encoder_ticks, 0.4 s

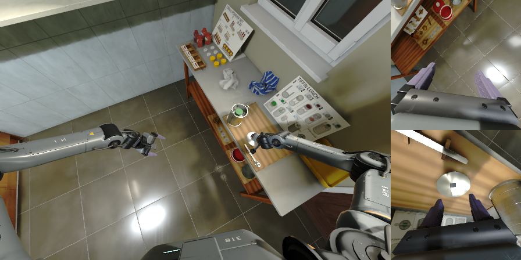R joints 44 64 -93 88 -25 -38 137, 433 -474 99, 36 -27 -89, 61 79 0, 61. L joints 94 42 -136 104 -26 5 -161, 442 170 228, 4 -40 -91, -77 57 -28, 94. Torso joints 645. Base. Camera 216 -9 953, 37 -6 -93, -15 -99 0
2549,2772,995,3053,1759,1611,3601,61,3119,2522,506,3228,1751,2101,215,94,645,0,0,2048

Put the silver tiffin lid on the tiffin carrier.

2536,2755,991,3016,1784,1627,3586,61,3118,2522,506,3228,1751,2100,215,94,645,0,0,2048
